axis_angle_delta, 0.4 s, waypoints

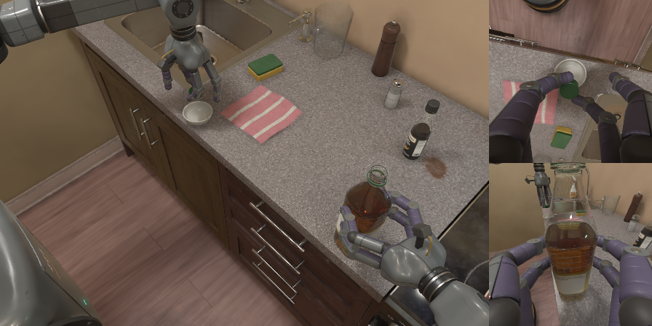R 616 -204 141, 32 92 -25, 95 -33 0, 65, tips 22 -42 175, 22 42 175, -22 43 175, -22 -42 176. L 627 348 106, 0 0 -100, -14 99 0, 62, tips 22 77 178, 22 -4 174, -22 -59 181, -22 10 174. Camera 169 -359 850, 41 46 -79, 72 -69 -3

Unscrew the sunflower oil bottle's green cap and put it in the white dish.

right position: 0.0 -0.1 0.0; rotation: -0.30 0.31 0.90 0.2; gripper: 6.2; thumb: 0.0 -0.1 0.0; index: 0.0 0.1 0.0; middle: 0.0 0.1 0.0; ring: 0.0 -0.1 0.0
left position: 0.0 -0.1 -1.0; gripper: 5.3; thumb: 0.0 0.6 -0.1; index: -0.1 1.2 -0.6; middle: 0.0 -0.6 -0.1; ring: 0.3 -1.3 -0.6
